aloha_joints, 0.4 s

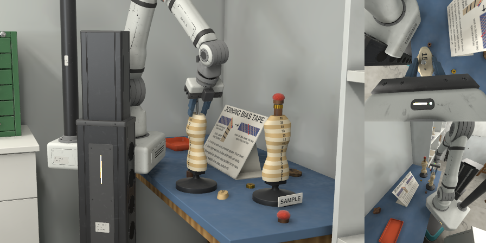R joints 125 14 122 12 75 16, -80 -280 250, 45 28 -85, 54 -84 0, 36. Torso joints 486. Base. Camera -1707 -550 495, 97 19 -17, 19 -98 1
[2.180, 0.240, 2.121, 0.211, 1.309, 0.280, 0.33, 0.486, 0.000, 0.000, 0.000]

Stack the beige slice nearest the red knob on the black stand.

[2.180, 0.240, 2.121, 0.211, 1.309, 0.280, 0.52, 0.486, 0.000, 0.000, 0.000]
